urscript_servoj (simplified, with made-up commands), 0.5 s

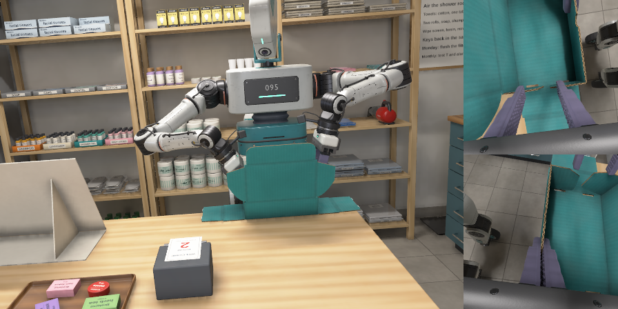R joints 45 50 -56 116 86 -67 143, 393 -76 35, 1 61 -79, 100 -1 0, 3. L joints 100 34 -106 98 104 -65 149, 473 83 79, 1 -26 -97, -100 0 -1, 55. Torso joints 403. Base. Camera 1736 -170 497, -97 0 -23, 2 100 -7
right: servoj([0.7846, 0.8777, -0.9849, 2.0210, 1.5008, -1.1669, 2.4876])
right: rq_move(250)
left: servoj([1.7369, 0.5960, -1.8484, 1.7051, 1.8105, -1.1411, 2.6063])
left: rq_move(145)
set_torso([0.403])
set_base([0.000, 0.000, 0.0000])

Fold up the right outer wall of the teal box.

right: servoj([0.7855, 0.8739, -0.9859, 2.0115, 1.5064, -1.1697, 2.4822])
right: rq_move(255)
left: servoj([1.7074, 0.6019, -1.8638, 1.7332, 1.7768, -1.1111, 2.6301])
left: rq_move(155)
set_base([0.000, 0.000, -0.0001])
